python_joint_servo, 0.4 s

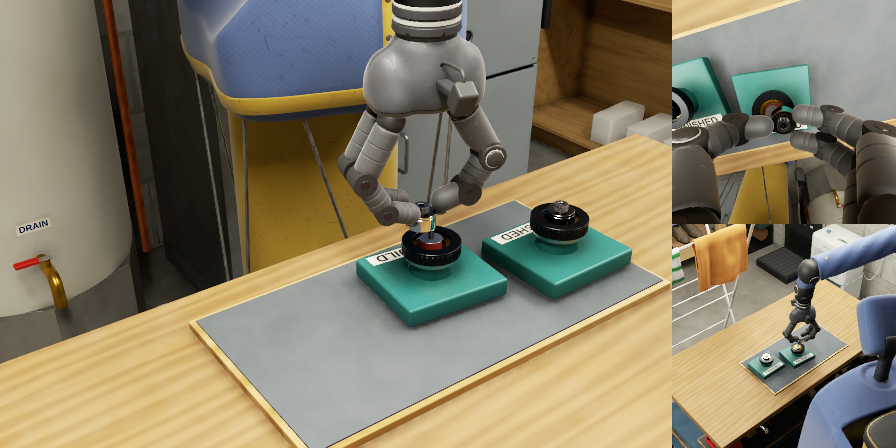R joints 121 26 -114 120 -68 19 -91, 638 -53 105, 1 0 -100, 4 -100 0, 17, tips 0 -22 159, 15 17 161, -15 18 160. Torso joints 580. Camera 1311 -288 494, -85 19 -49, 23 97 -3
arm.servo_j([2.110, 0.446, -1.990, 2.088, -1.190, 0.326, -1.582])
arm.gripper.move(0.017)
arm.move_thumb(0.000, -0.022, 0.159)
arm.move_index(0.015, 0.017, 0.161)
arm.move_middle(-0.015, 0.018, 0.160)
torso.move(0.580)

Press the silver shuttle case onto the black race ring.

arm.servo_j([2.085, 0.424, -1.989, 2.087, -1.175, 0.303, -1.558])
arm.gripper.move(0.003)
arm.move_thumb(0.000, -0.016, 0.156)
arm.move_index(0.015, 0.012, 0.158)
arm.move_middle(-0.015, 0.014, 0.159)
